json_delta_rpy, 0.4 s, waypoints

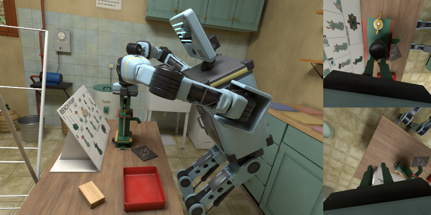R 491 -264 273, 0 0 -100, -67 74 0, 25. L 523 31 214, -1 -1 -100, -98 20 1, 17. Base. Camera 512 928 537, -18 -93 -32, -98 15 11

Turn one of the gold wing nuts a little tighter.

{"right": {"position": {"x": 0.3, "y": 0.2, "z": -0.2}}, "left": {"position": {"x": 1.0, "y": 0.9, "z": 0.0}, "rotation": {"roll": -0.3, "pitch": -0.7, "yaw": -23.8}, "grip": 0.00}, "base": {"forward": 0.1, "left": 0.1, "turn_left": 0.0}}
